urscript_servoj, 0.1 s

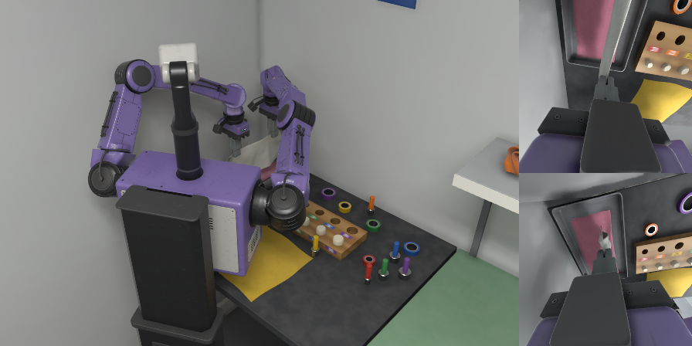R joints 116 -4 40 42 116 98 -152, 642 -63 170, -1 0 -100, -48 -88 1, 2. L joints 144 1 38 93 -6 -71 37, 485 28 172, -1 1 -100, -48 -88 0, 2. Torso joints 688. Base. Camera -970 -491 1159, 79 24 -57, 28 -96 -2
servoj([2.0189, -0.0647, 0.6971, 0.7302, 2.0200, 1.7171, -2.6601]) # right
rq_move(249) # right
servoj([2.5142, 0.0253, 0.6704, 1.6292, -0.1107, -1.2478, 0.6386]) # left
rq_move(249) # left
set_torso([0.688])
set_base([0.000, 0.000, 0.0000])

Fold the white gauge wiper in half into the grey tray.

servoj([2.0085, -0.0682, 0.6971, 0.7153, 2.0198, 1.7134, -2.6633]) # right
rq_move(255) # right
servoj([2.5054, 0.0228, 0.6686, 1.6183, -0.1105, -1.2503, 0.6356]) # left
rq_move(254) # left
set_base([-0.001, 0.000, 0.0000])
